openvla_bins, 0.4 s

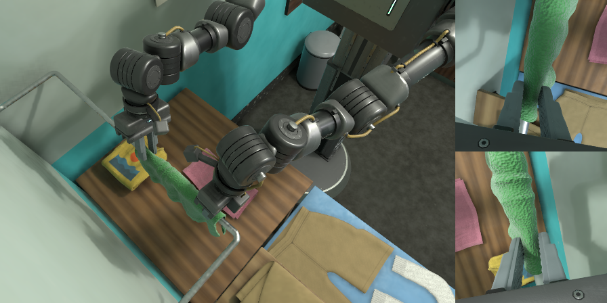R -186 0 715, -9 72 69, -65 48 -59, 19. L -32 122 648, -29 55 78, 65 -49 59, 19. Base. Camera 1882, -2 -46 -89

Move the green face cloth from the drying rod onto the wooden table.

129 126 126 128 128 128 33 129 127 126 128 128 128 33 128 128 128
